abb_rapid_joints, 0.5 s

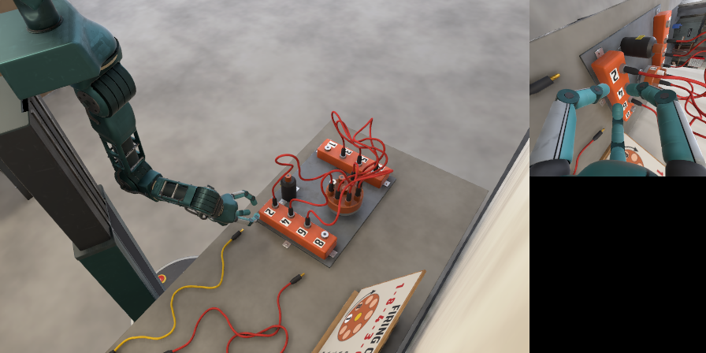R joints 53 -16 119 23 -112 -30, 336 -113 121, 76 8 -64, 61 -45 66, 30, tips 0 -23 153, 20 12 152, -20 12 153. Torso joints 814. Base. Camera 149 -841 1180, 20 61 -77, 91 -40 -8
MoveAbsJ [52.8,-15.6,118.8,23.1,-111.6,-30.1], vmax, fine, tool0;
g_MoveTo 30.1;
Set_thumb [0.0,-23.1,152.6];
Set_index [20.2,11.7,152.4];
Set_middle [-20.4,11.8,152.7];
Set_torso [814.0];
Set_base [0.0,0.0,0.0];

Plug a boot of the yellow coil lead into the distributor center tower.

MoveAbsJ [63.7,-19.2,113.7,39.8,-112.0,-6.7], vmax, fine, tool0;
g_MoveTo 29.7;
Set_thumb [0.0,-23.2,152.5];
Set_index [20.6,12.1,152.9];
Set_middle [-20.7,11.5,153.1];
